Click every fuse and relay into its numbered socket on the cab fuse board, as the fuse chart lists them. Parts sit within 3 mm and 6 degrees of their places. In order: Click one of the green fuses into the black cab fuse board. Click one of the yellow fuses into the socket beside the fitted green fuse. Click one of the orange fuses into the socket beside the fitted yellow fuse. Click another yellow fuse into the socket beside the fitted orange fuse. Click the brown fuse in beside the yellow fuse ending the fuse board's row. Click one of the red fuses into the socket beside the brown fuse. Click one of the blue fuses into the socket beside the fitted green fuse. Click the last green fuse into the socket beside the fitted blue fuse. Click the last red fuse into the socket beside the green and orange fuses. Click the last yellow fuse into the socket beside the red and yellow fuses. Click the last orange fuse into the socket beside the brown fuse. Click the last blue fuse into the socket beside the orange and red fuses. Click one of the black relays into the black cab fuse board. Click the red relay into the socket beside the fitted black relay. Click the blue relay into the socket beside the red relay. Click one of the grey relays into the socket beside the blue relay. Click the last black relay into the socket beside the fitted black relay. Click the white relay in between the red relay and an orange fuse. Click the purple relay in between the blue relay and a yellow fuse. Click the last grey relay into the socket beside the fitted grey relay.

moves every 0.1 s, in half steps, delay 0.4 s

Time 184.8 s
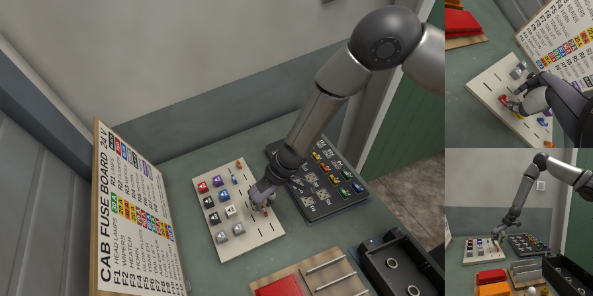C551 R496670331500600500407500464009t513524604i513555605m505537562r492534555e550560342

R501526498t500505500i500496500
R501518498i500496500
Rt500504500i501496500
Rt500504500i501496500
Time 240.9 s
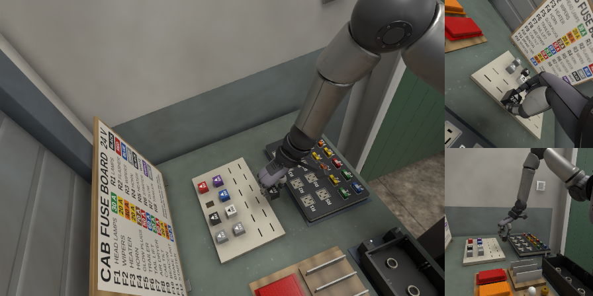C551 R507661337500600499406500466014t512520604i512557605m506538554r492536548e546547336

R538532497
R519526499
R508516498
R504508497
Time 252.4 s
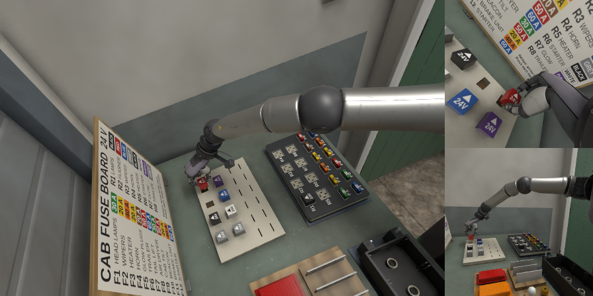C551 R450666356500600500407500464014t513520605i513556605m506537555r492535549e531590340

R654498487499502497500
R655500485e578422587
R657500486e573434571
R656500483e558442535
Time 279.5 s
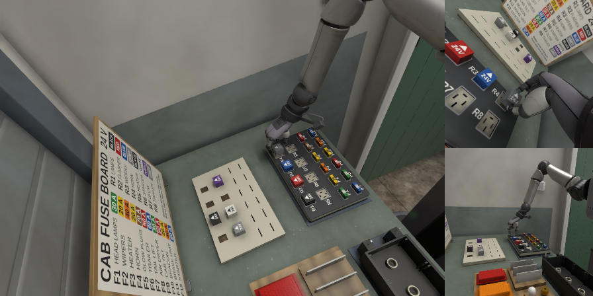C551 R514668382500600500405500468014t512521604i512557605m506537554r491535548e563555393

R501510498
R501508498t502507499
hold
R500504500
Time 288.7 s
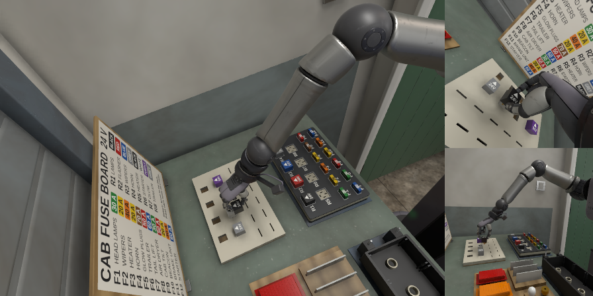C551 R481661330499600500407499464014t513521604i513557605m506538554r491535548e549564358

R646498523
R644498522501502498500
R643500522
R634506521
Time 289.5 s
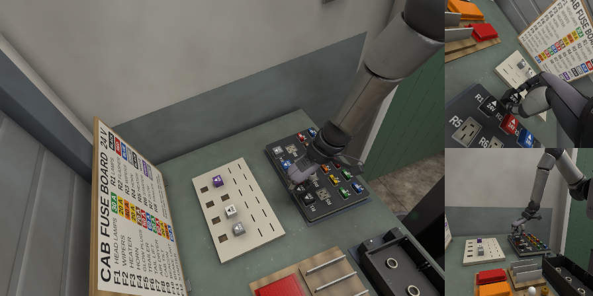C551 R526661338500600500406500467014t513521604i513557605m506538554r491535548e564547337

R515524501
R507516499
hold
R503504499
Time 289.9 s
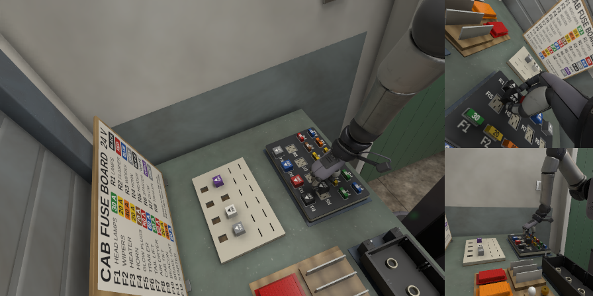C551 R540665341500600501405500468014t513521604i513557605m506538554r491535548e564549331

R501502498
hold
hold
hold
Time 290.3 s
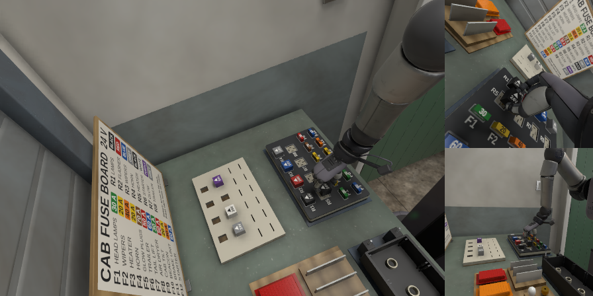C551 R541668341500600501405500468014t513521604i513557605m506538554r491535548e562553330

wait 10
R502500496
R502504496499502502500
R502506496
R501510498
R503512499500500500500
R503512499
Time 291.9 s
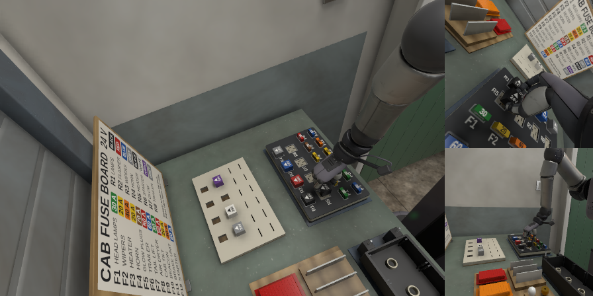C551 R541668341500600501405500468014t513521604i513557605m506538554r491535548e562554330

hold
hold
hold
R501504498t500511498i501489498
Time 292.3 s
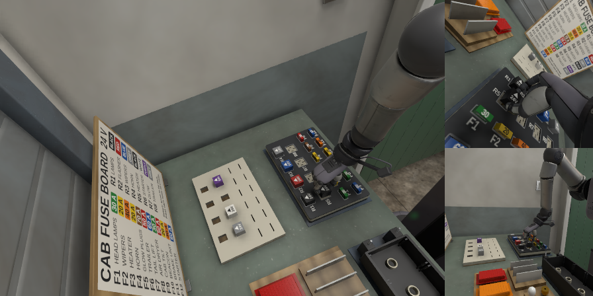C551 R541670340500600500405500468014t513521604i513557605m506538554r491535548e561555329

R500506500t501521494i503479493r500500501
R500512500t503531487i505469486
R502518501t504532486i506468485m500500499r500500499
R503522499t504532486
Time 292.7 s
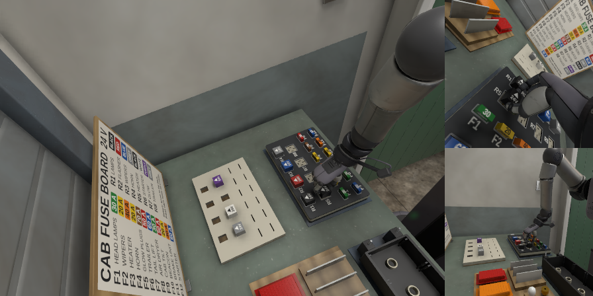C551 R541670340500600500405500468014t513521604i513557605m506538554r491535548e561556329

R503526499i505468484r500501498
R501524498m500500499
hold
R500506500
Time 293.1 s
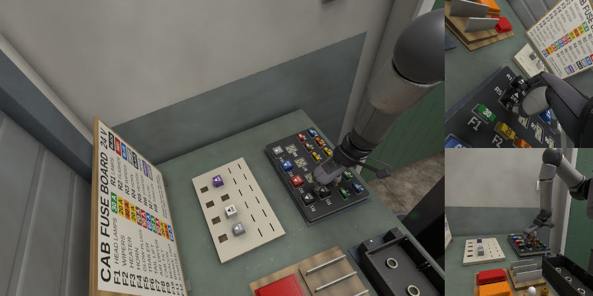C551 R541671340499600500405500468012t512523604i514556605m506538554r491535549e560557329

R502496501
R500494500
R500492500
hold
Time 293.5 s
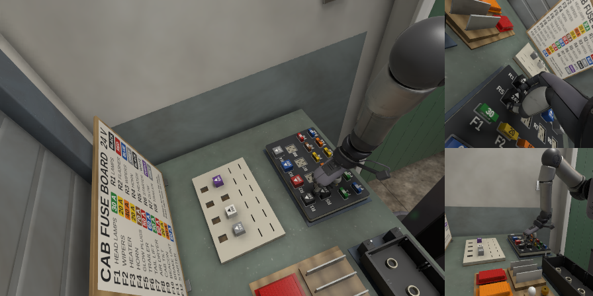C551 R541673340499600500405499468012t512522604i513556605m506538553r491536547e559559329

R503494499
hold
hold
R503496499t503526490i504476490
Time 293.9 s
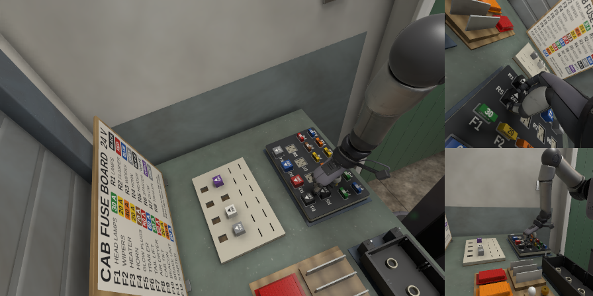C551 R541672340500600500405500468012t512522604i513556605m506538553r491536547e559558329

Rt501509498i501491498
R503488499t500499500i500501500
R500480500t500498500i500502500
R496470500t500497500i500503500
R488468498t500496500i500503500
R467474494t500494500i500505500m500499504r500499504
R443482492t501496500m500500505r500498505
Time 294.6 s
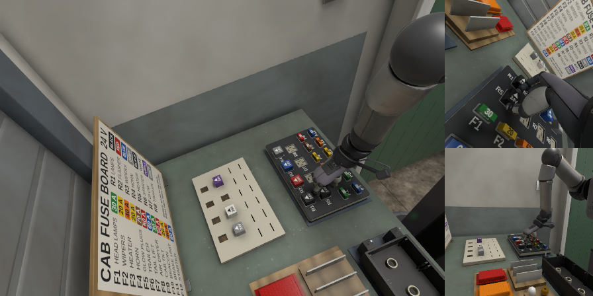C551 R541672340500600500405500468015t512520605i513558605m506538553r491536547e559558329

R414490488500498500500m500500505r500498506
R391494487m499500505r500499504
R376496486500498500500m499499504r500499503
R367496486m500499503r500500502
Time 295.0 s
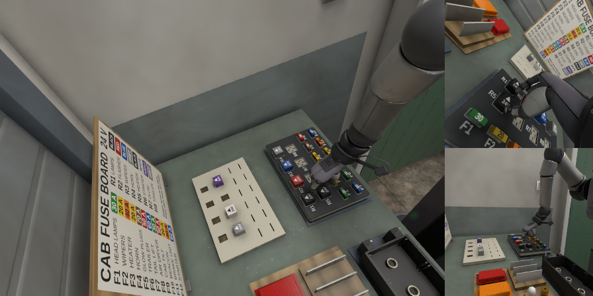C551 R538667340500600500405500468022t512515604i513562605m506537555r491536549e562553330

R364498484500498500500m500500502
R362498483
R362498483499496502500t500501500
R362498483
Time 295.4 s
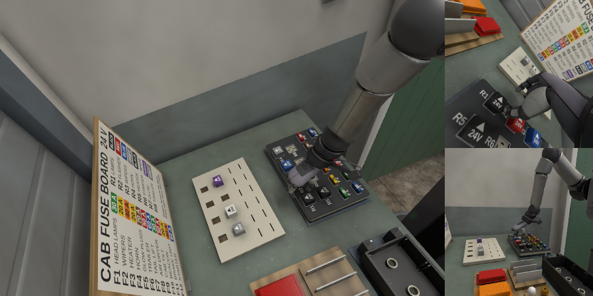C551 R521667338500600500406500467024t513514604i513564605m505537561r491534554e560552336

R366496483
R372496484501498503500
R388498488
R406500493
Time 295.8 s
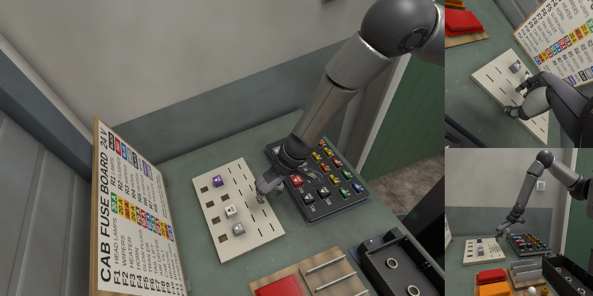C551 R499667335501600500406501466024t513514604i513564605m505537562r491534555e554556345

R431504497
R454506498
R476506498
R489504499
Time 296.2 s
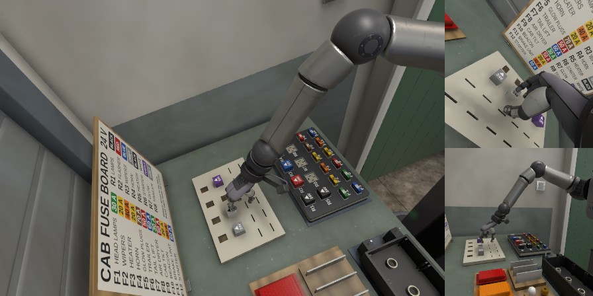C551 R480667333501600500407501464023t513515604i513564605m505537562r491534555e548566357

hold
hold
hold
R503510499
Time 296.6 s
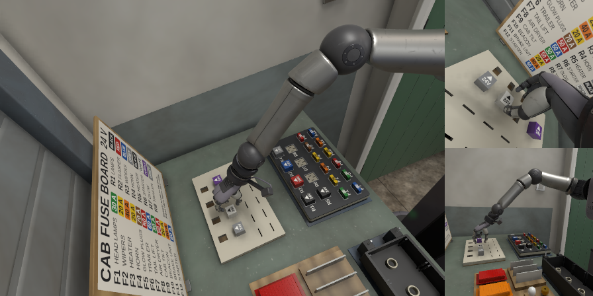C551 R472668333500600500406500465023t513515604i513564605m505537562r491534555e545575363

R501520498500498500500
R501530498
R501530498t500504500i500496500
R503526499t500505500i500495500
R503516499t500505500
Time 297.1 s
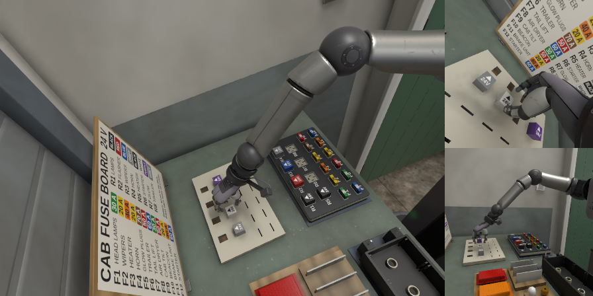C551 R471669333500600500406500465023t513515604i513564605m505537562r491534555e545576363

Rt500504500i500495500
Rt500504500i500495500
R501500498t500499500i500495500
Rt500503499i500497499
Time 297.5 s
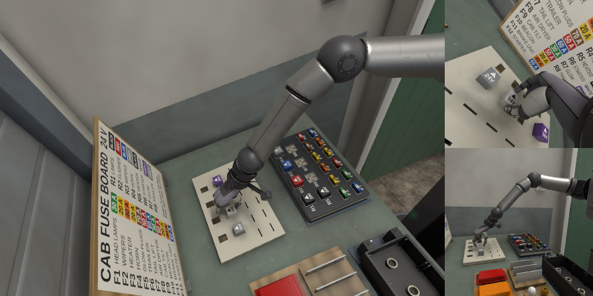C551 R471674333500600500407500464019t513517605i513561605m505537562r491534555e544580363

Rt500508498i501494498m500500497r500500498
R503500499
Ri501494499r500500498
Rm500500497r500500498
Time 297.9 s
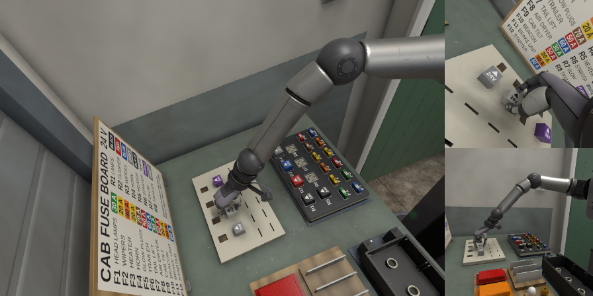C551 R471675333500600500407500464015t513520605i513558606m505537562r491534555e544581363

Rr500500498
Rt501507499m500500497r500500498
hold
Rm500500498r500500498
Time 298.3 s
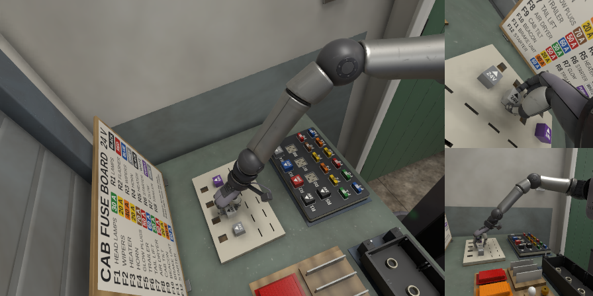C551 R471675333500600500407500464014t513521604i513557605m505537559r491534553e544581363

hold
R503492499
R503484499m500501499r500501499
R503472499
R503458499
R512444502
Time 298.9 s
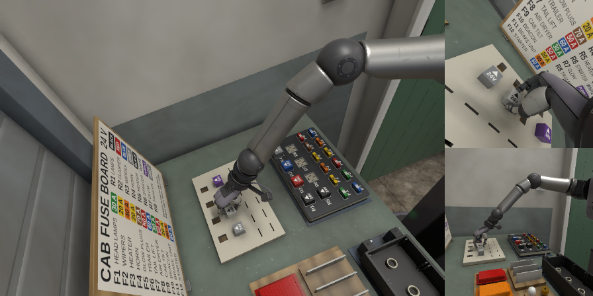C551 R471675333500600500407500464014t513521604i513557605m505537555r491534550e544581363

R528434508
R557438517
R588450526500502500500
R616470537
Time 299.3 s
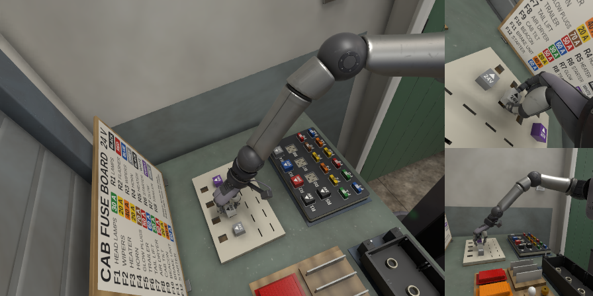C551 R471672333500600500407500464014t513521604i513558605m505538554r491535549e544578363

R634484546501504498500e549408438
R644492554e548422435
R646494557501504498500e547436441
R649496557e541448456
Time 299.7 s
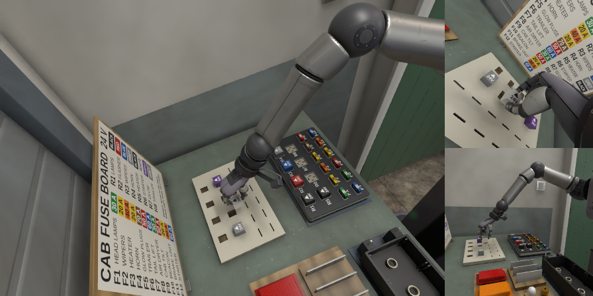C551 R480662335499600500407499464014t513521604i513558605m505538554r491535549e548566362

R650498555500504500500e536460467
R647500551e528470477
R642502548503504499500e517482484
R622514542e500500491
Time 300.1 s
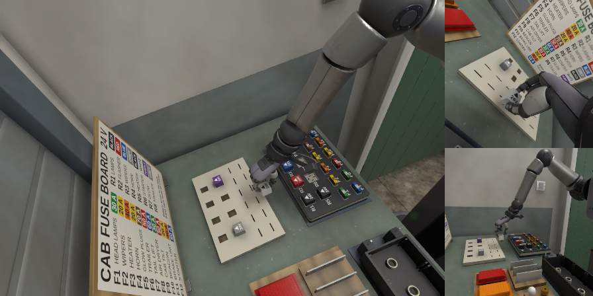C551 R499661342500600500406500465014t513521604i513558605m505538554r491535549e555552353

R599524535e485520494
R567534522500502500500
R541534513
R520526506
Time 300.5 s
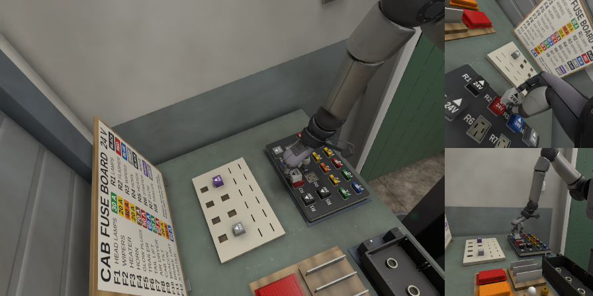C551 R525661351500600500406500467014t513521604i513558605m505538554r491535549e560547348

R509516500
R503508499501500498500
R501504498
hold
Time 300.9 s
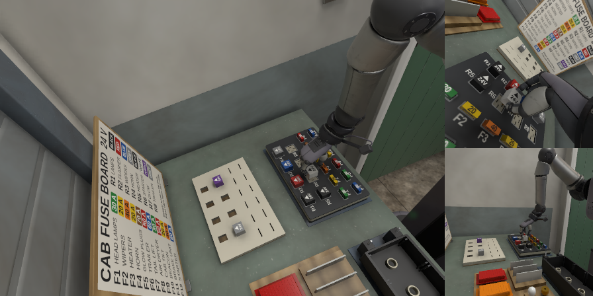C551 R535666355500600500405500468014t513521604i513558605m505538554r491535549e557550347

R501500498500500500500
hold
hold
R503500499
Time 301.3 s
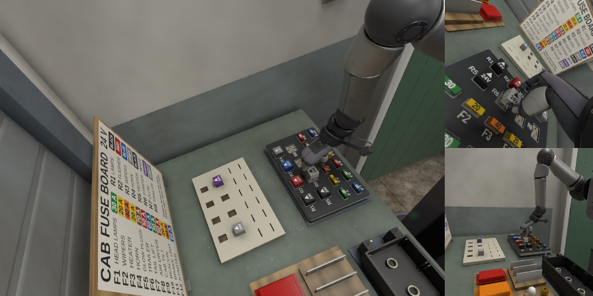C551 R536668356500600500405500468014t513521604i513558605m505538554r491535549e556553347

R503504499500502500500
R503508499
R501510498
R501512498
R501512498
hold
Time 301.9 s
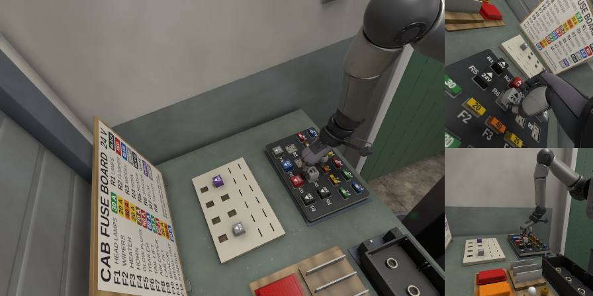C551 R536669356500600500405500468014t513521604i513558605m505538554r491535549e556553347

hold
hold
hold
R503504499t502514496i502485495m500499501
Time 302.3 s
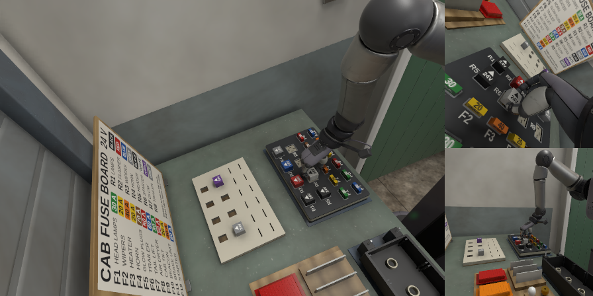C551 R536670356500600500405500469014t513521604i513557605m505538554r491535549e554555347

R503506499t503525491i504475490
R503512499t504532486i505469485m500500499r500501499
R503518499
R502522501t504531487r500501499
R502526501m500500499r500500499
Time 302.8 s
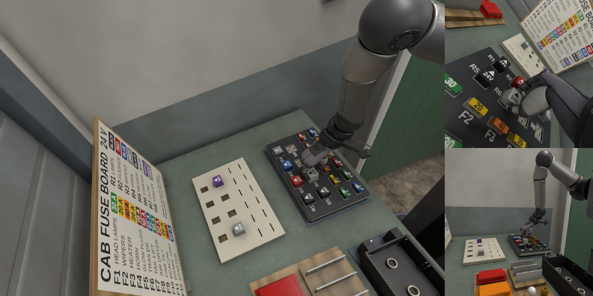C551 R536671355500600500405500469014t513521604i513557605m505538554r491535549e554556347

R500526500
R501520498
R501506498
R501498498
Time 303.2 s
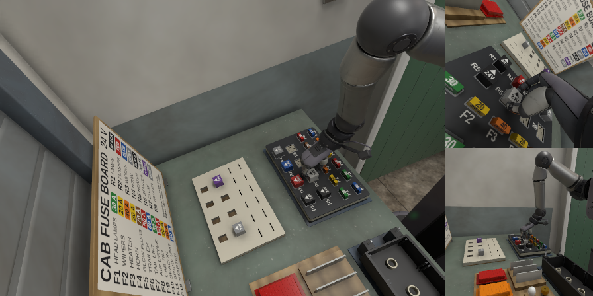C551 R536672356500600500405500469012t513523604i514557605m505538554r491536548e553557347

R501494498
R501494498
R503494499
hold
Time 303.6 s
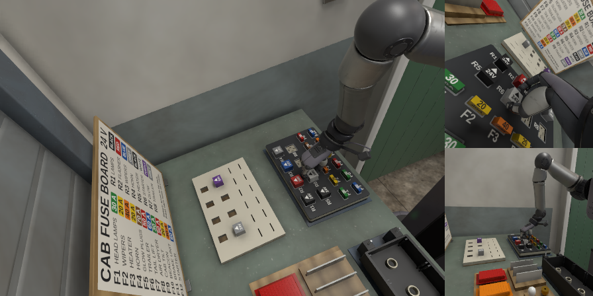C551 R536673356499600500405499469012t513523604i514556605m505537553r491536547e552558347

hold
hold
R503498499t501517495i502484495
Rt499500500i500499500
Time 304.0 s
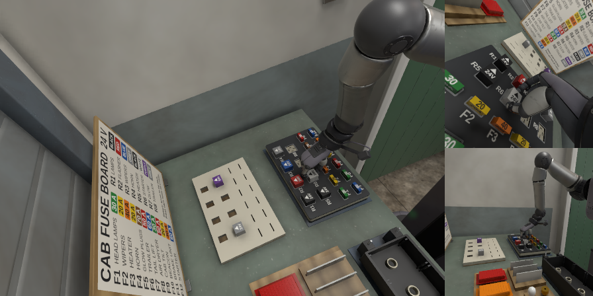C551 R536672356500600500405500469012t513522604i514556605m505537553r491536547e553557347

R501488498t500498500i500501500
R501478498t500497500i500502500
R494470499t500497500i500503500
R484468500t500493500i500506500m500499502r500499502
R461474502t500495500i500504500m500500505r500499504
R435482504t500497500i499502500m500499506r500499504
R402488505500498500500m500500505r500499505
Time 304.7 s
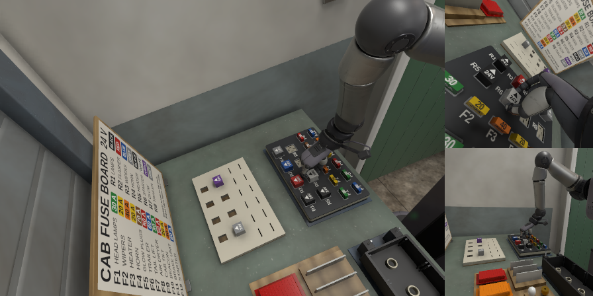C551 R536671356500600500405500469016t513519604i514559605m505537553r491536547e554556347

R381494507m500500504r500499504
R365496507i500501500m500500503r500499503
R358496506501498503500r500500502
R356496507501496503500
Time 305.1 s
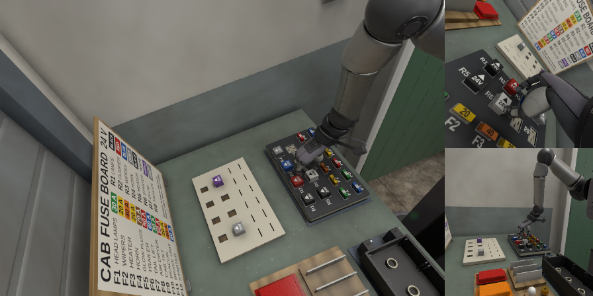C551 R531667356500600500405500469024t513514604i513563605m505537557r491535550e556552349

R360498507
R375496508
R396498508500498500500
R412498503
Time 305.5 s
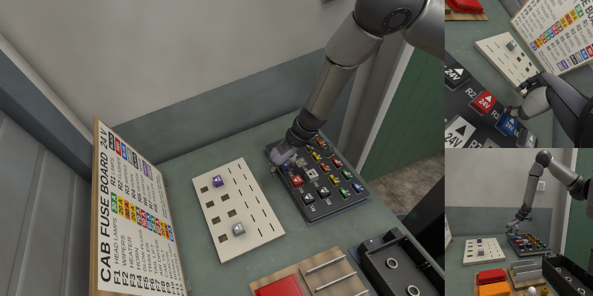C551 R511667357501600500405501468024t513514604i513564605m505536562r491534555e554553357

R414496504
R404492510503500504500
R395488519
R397490522
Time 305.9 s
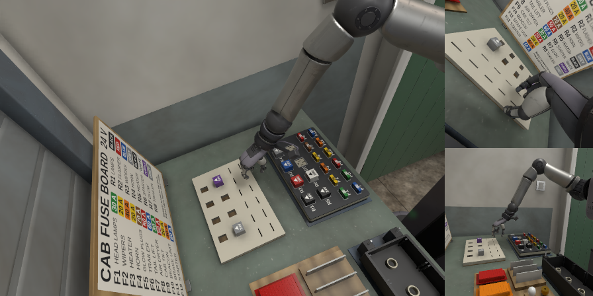C551 R492667358501600500406501466024t513514604i513564605m505536562r491534555e551560371

R408498515499500502500
R428504507
R451510503
R472510501
